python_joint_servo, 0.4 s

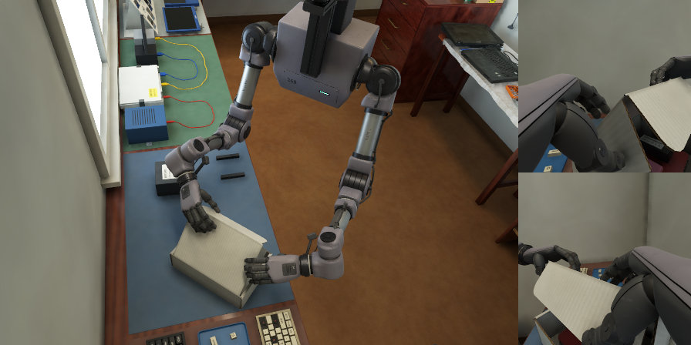R joints 18 0 100 55 -73 -4, 569 -76 953, -3 74 -67, 90 31 31, 72, tips 15 3 124, 24 90 126, 5 90 125, -15 90 122, -36 86 110. L joints 29 8 76 76 -70 -32, 620 110 925, -1 -75 -66, -76 43 -48, 58, tips 15 -9 125, 24 -81 125, 5 -84 125, -14 -84 121, -36 -84 110. Torso joints 461. Base. Camera 1163 325 1989, -61 -27 -75, -48 88 7
right.servo_j([0.321, 0.004, 1.750, 0.951, -1.281, -0.065])
right.gripper.move(0.072)
right.move_thumb(0.015, 0.003, 0.124)
right.move_index(0.024, 0.090, 0.126)
right.move_middle(0.005, 0.090, 0.125)
right.move_ring(-0.015, 0.090, 0.122)
right.move_little(-0.036, 0.086, 0.110)
left.servo_j([0.510, 0.142, 1.323, 1.330, -1.222, -0.551])
left.gripper.move(0.058)
left.move_thumb(0.015, -0.009, 0.125)
left.move_index(0.024, -0.081, 0.125)
left.move_middle(0.005, -0.084, 0.125)
left.move_ring(-0.014, -0.084, 0.121)
left.move_little(-0.036, -0.084, 0.110)
torso.move(0.461)
base.move(0.000, 0.000, 0.000)

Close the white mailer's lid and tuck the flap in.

right.servo_j([0.337, 0.012, 1.646, 1.010, -1.203, -0.172])
right.gripper.move(0.070)
right.move_thumb(0.015, 0.005, 0.124)
right.move_middle(0.005, 0.089, 0.125)
right.move_little(-0.037, 0.089, 0.109)
left.servo_j([0.525, 0.201, 1.337, 1.378, -1.244, -0.525])
left.gripper.move(0.059)
left.move_thumb(0.015, -0.010, 0.124)
left.move_index(0.024, -0.084, 0.126)
